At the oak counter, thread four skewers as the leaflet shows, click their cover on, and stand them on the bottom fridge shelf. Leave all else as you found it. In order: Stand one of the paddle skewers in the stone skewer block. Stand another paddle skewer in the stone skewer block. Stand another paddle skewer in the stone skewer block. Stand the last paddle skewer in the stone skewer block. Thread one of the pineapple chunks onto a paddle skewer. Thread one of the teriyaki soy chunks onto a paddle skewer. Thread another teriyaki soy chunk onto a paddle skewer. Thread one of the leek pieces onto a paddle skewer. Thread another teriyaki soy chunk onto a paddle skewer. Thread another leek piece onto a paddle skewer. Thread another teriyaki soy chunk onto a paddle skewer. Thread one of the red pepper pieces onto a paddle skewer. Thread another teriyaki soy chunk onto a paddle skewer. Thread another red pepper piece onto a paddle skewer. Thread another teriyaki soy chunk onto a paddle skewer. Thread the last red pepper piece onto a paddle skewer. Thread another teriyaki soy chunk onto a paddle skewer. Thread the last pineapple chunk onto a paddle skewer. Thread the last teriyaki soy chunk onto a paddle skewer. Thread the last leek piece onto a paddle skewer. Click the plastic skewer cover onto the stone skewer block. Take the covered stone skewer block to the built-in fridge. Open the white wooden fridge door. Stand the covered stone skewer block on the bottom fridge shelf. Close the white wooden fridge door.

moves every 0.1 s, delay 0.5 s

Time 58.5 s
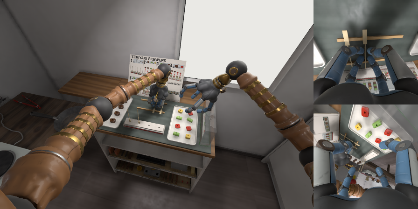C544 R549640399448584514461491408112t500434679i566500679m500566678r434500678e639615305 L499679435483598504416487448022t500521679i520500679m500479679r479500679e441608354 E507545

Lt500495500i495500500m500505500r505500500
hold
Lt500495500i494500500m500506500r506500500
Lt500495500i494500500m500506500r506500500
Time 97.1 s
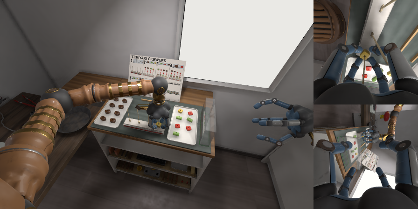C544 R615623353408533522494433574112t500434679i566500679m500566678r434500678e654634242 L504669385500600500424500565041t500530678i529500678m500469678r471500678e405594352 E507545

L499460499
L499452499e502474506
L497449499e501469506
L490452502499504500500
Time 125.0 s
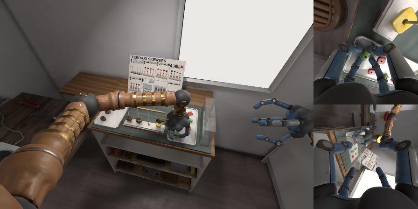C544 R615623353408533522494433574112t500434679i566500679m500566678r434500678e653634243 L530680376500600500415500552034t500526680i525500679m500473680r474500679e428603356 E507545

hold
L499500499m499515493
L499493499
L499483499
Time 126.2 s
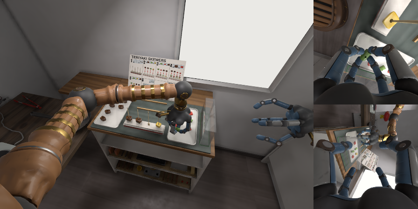C544 R615623353408533522494433574112t500434679i566500679m500566678r434500678e653634242 L530666376500600500415500553031t500524679i519500678m500474680r481500677e427597357 E507545

L455477514499504500500e465488494
L451487515500504500500e463494491
L453494515500503500500e464499489
L458496513e471499490
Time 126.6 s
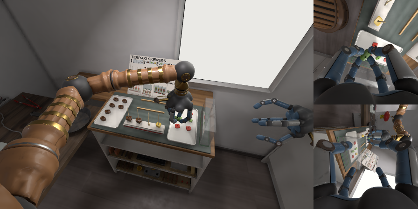C544 R614623353408533522494433574112t500434679i566500679m500566678r434500678e653634242 L527642376500600501419500558031t500524679i519500678m500473680r481500678e425585360 E507545

L464497510499501501500e476499491
L470497508500502501500i494500497m498516492r505499497e481500492
L476498507e484499493
L481499505500501500500
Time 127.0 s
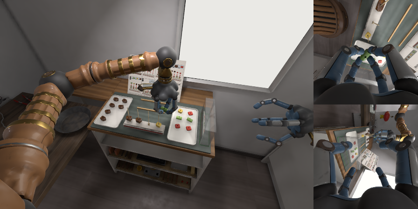C544 R615623353408533522494433574112t500434679i566500679m500566678r434500678e654634242 L508633383501600501422500562031t500524679i519500678m500473680r481500678e410579357 E507545

L487499503
L492499502
L496499500500500501500
hold
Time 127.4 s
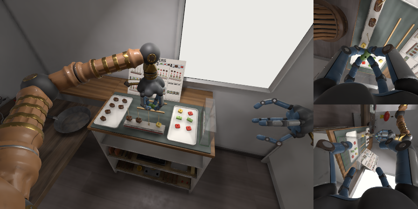C544 R615623353408533522494433574112t500434679i566500679m500566678r434500678e654634242 L494632387500600500423500564031t500524679i519500678m500474679r481500678e398579352 E507545

hold
hold
hold
L499506500
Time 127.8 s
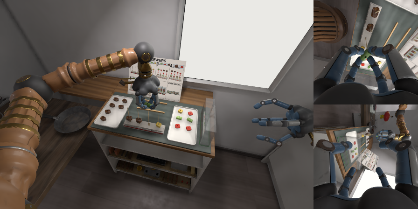C544 R615623353408533522494433574112t500434679i566500679m500566678r434500678e654634242 L489632389500600500424500565031t500525679i519500678m500474679r481500677e394579350 E507545

L499512502t500489494i495501497
L499514502
L499513501
L499512500
L499510499
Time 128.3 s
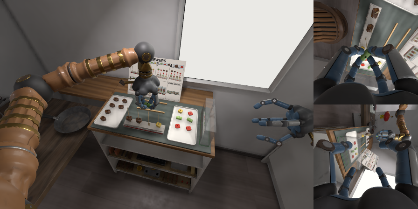C544 R615623353408533522494433574112t500434679i566500679m500566678r434500678e654634242 L489632389500600500424500565031t500525679i519500678m500474679r481500677e394578350 E507545

L499508499
L499508499
L499509499
L499510499m499517492r504499498e499504499
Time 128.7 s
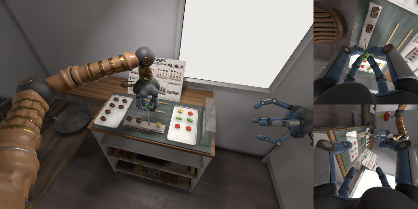C544 R615623353408533522494433574112t500434679i566500679m500566678r434500678e654634242 L489638390499600500424500565031t500524679i519500677m500474679r481500677e394582349 E507545

L498515498e500506499
L498522498e500510498
L499529498
L498533498
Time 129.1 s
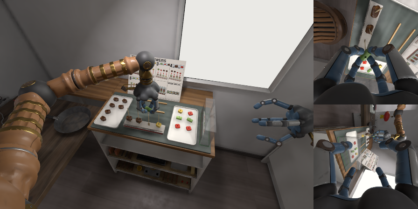C544 R615623353408533522494433574112t500434679i566500679m500566678r434500678e654634242 L489642390500600500424500565031t500524679i519500677m500474679r481500677e394584349 E507545

L499532498
L499528498
L499522498i496500498m498518491
L498516498501500499500
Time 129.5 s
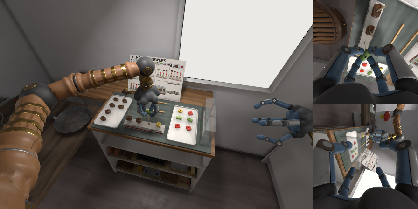C544 R615623353408533522494433574112t500434679i566500679m500566678r434500678e654634242 L489649390500600500424500565031t500524679i519500677m500474679r481499677e394587348 E507545

L498510498
L499506498
hold
L499500500
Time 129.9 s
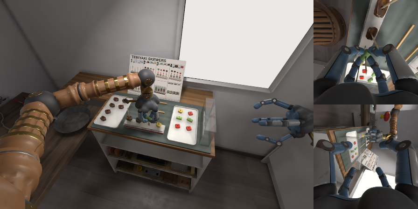C544 R615623353408533522494433574112t500434679i566500679m500566678r434500678e654634242 L489663389499600499424500565031t500524679i519500677m500474679r481499677e394595346 E507545

hold
hold
Lt500491496i497500499m499513494r503499499
Lt500497499i499500500m500505498r501500500
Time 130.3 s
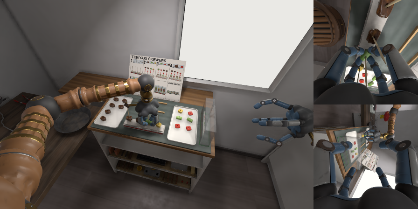C544 R615623353408533522494433574112t500434679i566500679m500566678r434500678e654634242 L489669389500600500424500565031t500524679i519500677m500474679r481500677e394599345 E507545

L499499499t500501500i501500500m500499500r499500500
Lt500501500m500499500r499500500
Lt500502500i502500500m500498500r498500500
Lt500502500i503500500m500498500r497500500
Lt500506499i508500500m500495499r492500500
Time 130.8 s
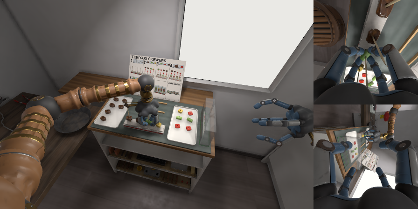C544 R615623353408533522494433574112t500434679i566500679m500566678r434500678e654634242 L489669389500600500424500565032t500525679i519500678m500473679r480500678e394599345 E507545

Lt500507499i511500500m500494499r490500500
Lt500505500i509500501m500496500r491500501
Lt500502500i506500501r494500501
L499498499i503500501
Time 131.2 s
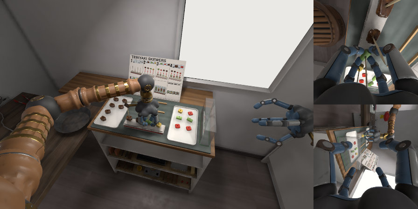C544 R615623353408533522494433574112t500434679i566500679m500566678r434500678e654634242 L489669389500600500424500565036t500527680i521500678m500471680r479500678e394599345 E507545

L499490499m500501500e503492504
L499480499e502487505
L499469499r499500500e501484505
L499460499e501480506
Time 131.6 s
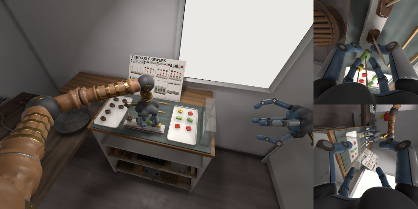C544 R615623353408533522494433574112t500434679i566500679m500566678r434500678e654634242 L489669389500600500424500565048t500533679i531500678m500466679r469500678e394599345 E507545

L499452499e502477507
L498449500499501500500e502474507
L491457506499505500500
L482470514500510500500
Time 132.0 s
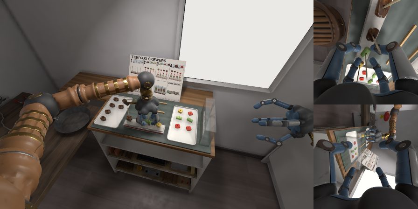C544 R615623353408533522494433574112t500434679i566500679m500566678r434500678e654634242 L489663389500600500424500565047t500533679i533500679m500467679r468500679e393596346 E507545

L470491524500512500500
L462508530499512500500
L458516533500512500500e485502491
L459516533501512500500
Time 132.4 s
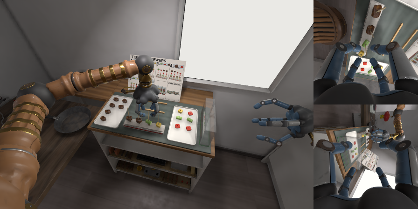C544 R615623353408533522494433574112t500434679i566500679m500566678r434500678e654634242 L489643389500600500425500566047t500533679i533500679m500467679r467500679e393586348 E507545

L459515532501512500500
L460516531501512501500
L461516531501511501500e496502497
L464515530501510500500e498499499
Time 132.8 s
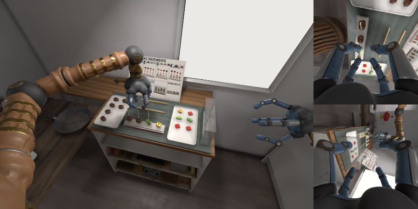C544 R615623353408533522494433574112t500434679i566500679m500566678r434500678e654634242 L475641400500600499438501578047t500533679i533500679m500467679r467500679e388582346 E507545

L466513528501510500500
L468512525501509500500
L472513522501508500500
L476515519502508500500
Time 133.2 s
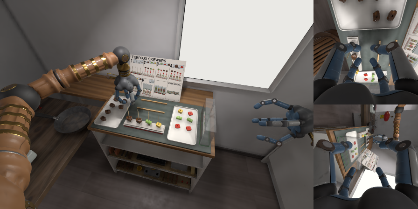C544 R615623353408533522494433574112t500434679i566500679m500566678r434500678e654634242 L458648415500600499453501588047t500533679i533500679m500467679r467500679e383583343 E507545

L483519513502508501500
L490523506501507501500
L497524502501506500500e506509502
L499522500501505500500
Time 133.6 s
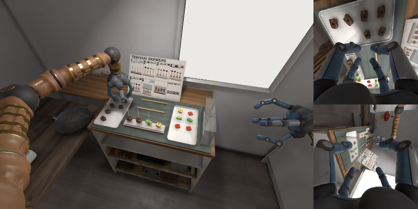C544 R615623353408533522494433574112t500434679i566500679m500566678r434500678e654634242 L443654427501600499467502594047t500533679i533500679m500467679r467500679e382583342 E507545

L499518499
L500515498
L500512499
L500509499
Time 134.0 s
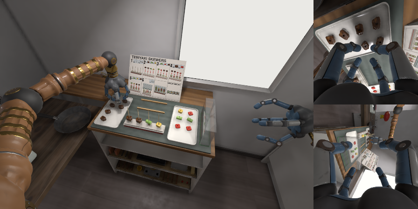C544 R615623353408533522494433574112t500434679i566500679m500566678r434500678e654634242 L437663432500600499478501598047t500533679i533500679m500467679r467500679e383587342 E507545

L499505499
L499502499
hold
hold
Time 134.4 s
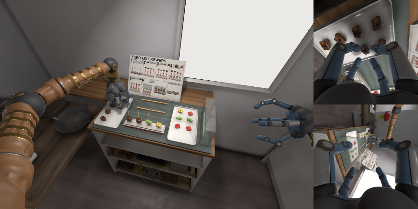C544 R615623353408533522494433574112t500434679i566500679m500566678r434500678e654634242 L437671432500600500481500598047t500533679i533500679m500467679r467500679e384590342 E507545

hold
L499505497500498500500
L500510496500496500500
L500513497500496500500
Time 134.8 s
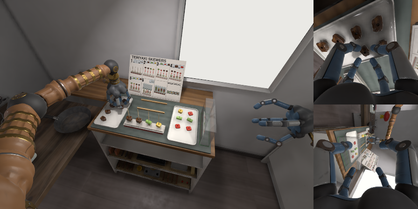C544 R615623353408533522494433574112t500434679i566500679m500566678r434500678e654634242 L437673432500600500481500598047t500533679i533500679m500467679r467500679e385592342 E507545

L499513498
L499510498
L499505499
hold
L500500499
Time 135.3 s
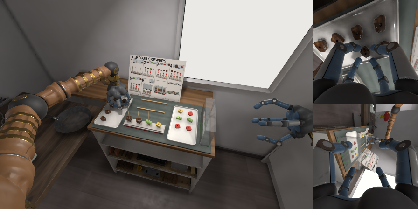C544 R615623353408533522494433574112t500434679i566500679m500566678r434500678e654634242 L437676431500600500477500597047t500533679i533500679m500467679r467500679e385594341 E507545

hold
hold
Lt500497500i497500500m499503500r502500500
Lt500492500i492500500m499509500r508500500
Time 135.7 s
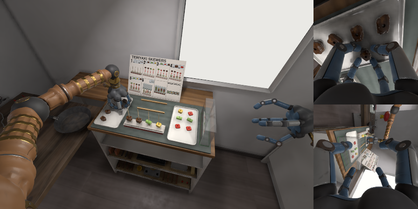C544 R615623353408533522494433574112t500434679i566500679m500566678r434500678e654634242 L437680431500600500476500597047t500533679i533500679m500467679r467500679e385596341 E507545

Lt500488500i488500500m499512500r511500500
Lt500488500i488500500m500513500r512500500
Lt500488500i500500499m500513500r500501500
Lt500499498i495500497m500504497r505501497
Lt500496496i489500494m500508494r510501494
Lt500493494i485500493m500513491r515499493
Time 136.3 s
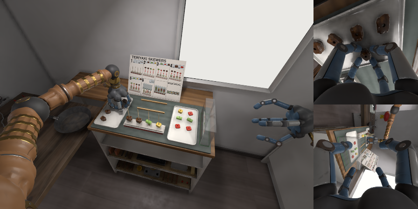C544 R615623353408533522494433574112t500434679i566500679m500566678r434500678e654634242 L437680431500600500476500597037t500528679i529500679m500472679r471500679e386596341 E507545

Lt500491495
Lt500492496
L499499499
L499493499
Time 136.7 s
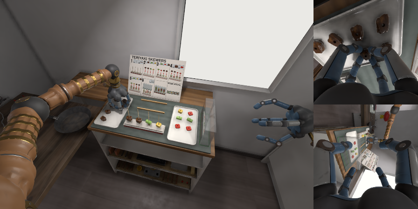C544 R615623353408533522494433574112t500434679i566500679m500566678r434500678e654634243 L437680431500600500476500597028t500524680i527500680m500476681r473500680e386596341 E507545

L499484499m499513493e499491502
L499471499e497483503
L499462499e497481503
L500454498e498478504
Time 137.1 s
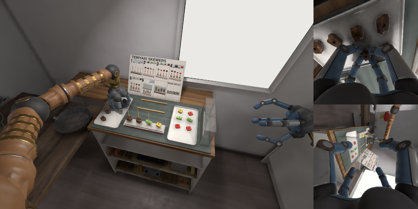C544 R615623353408533522494433574112t500434679i566500679m500566678r434500678e654634242 L437680431500600500476500597027t500523679i526500679m500477679r474500679e386596341 E507545

L503450497e499475505
L510451492e500476505
L519457484
L529468477
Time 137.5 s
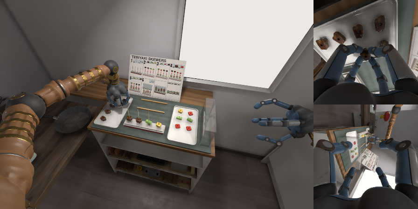C544 R615623353408533522494433574112t500434679i566500679m500566678r434500678e654634242 L437671431500600500476500597027t500523679i526500679m500477679r474500679e384592341 E507545

L537479472
L541487469e509498506
L542490469e512498508
L542492468e514499509
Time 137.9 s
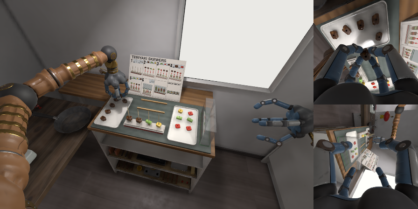C544 R615623353408533522494433574112t500434679i566500679m500566678r434500678e654634242 L441650429500600501476499597027t500523679i526500679m500477679r474500679e382582342 E507545

L543491468e516499510
L542491468e518498511
L542491468e521499512
L540491469e520498511
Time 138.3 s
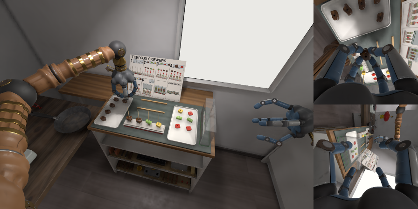C544 R615623353408533522494433574112t500434679i566500679m500566678r434500678e654634242 L457642417500600501476499597027t500523679i526500679m500477679r474500679e382578343 E507545

L538491470
L534492473
L531493476
L526493480
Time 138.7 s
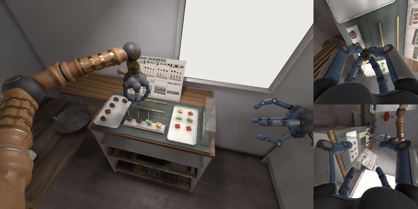C544 R615623353408533522494433574112t500434679i566500679m500566678r434500678e654634242 L476638404499600501476499597027t500523679i526500679m500477679r474500679e388577347 E507545

L521494483
L516496487t500492496i487501495m498513493r513499495e514496506
L512497489
L507497492
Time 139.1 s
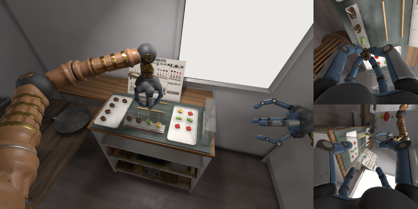C544 R615623353408533522494433574112t500434679i566500679m500566678r434500678e654634242 L493634392500600500476500597027t500523679i526500679m500477679r474500679e396576351 E507545

L504498495
hold
hold
hold
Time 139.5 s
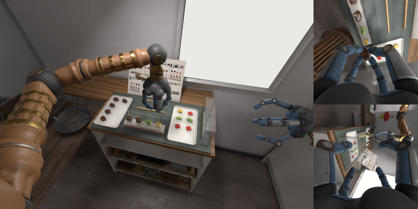C544 R615623353408533522494433574112t500434679i566500679m500566678r434500678e653634242 L502632385500600500476500597027t500523679i526500679m500477679r474500679e403575354 E507545

hold
hold
hold
hold
hold
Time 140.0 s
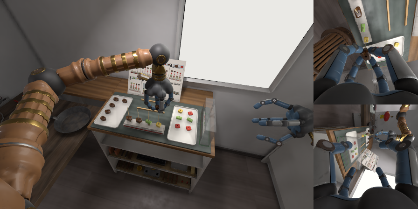C544 R615623353408533522494433574112t500434679i566500679m500566678r434500678e654634242 L504632384500600500476500597027t500523679i526500679m500477679r474500679e404575355 E507545

hold
L498506498
L498513498
L499515499
L499512500
L499511499
L499510498
L499509499
L499509500
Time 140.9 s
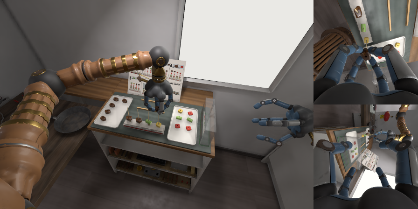C544 R615623353408533522494433574112t500434679i566500679m500566678r434500678e654634242 L504635384500600500476500597027t500523679i526500679m500477679r474500679e404577355 E507545

L499510500
L499512499
L499520499e501508499
L499527500
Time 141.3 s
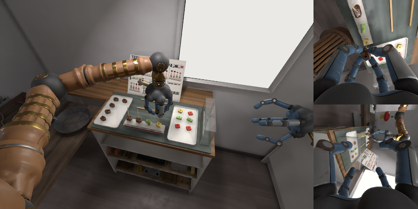C544 R615623353408533522494433574112t500434679i566500679m500566678r434500678e654634242 L504640384500600500476500597027t500523679i526500679m500477679r474500679e404580354 E507545

L499529501
L499529500
L499524500i487500494m497513493r513498494
L499518500
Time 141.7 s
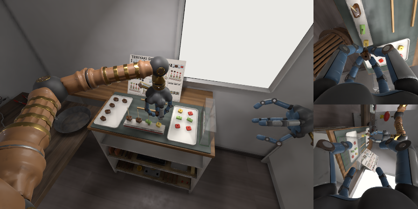C544 R615623353408533522494433574112t500434679i566500679m500566678r434500678e654634242 L504645384500600500476500597027t500523679i526500679m500477679r474500679e404583354 E507545

L499512499
L499507499
hold
hold
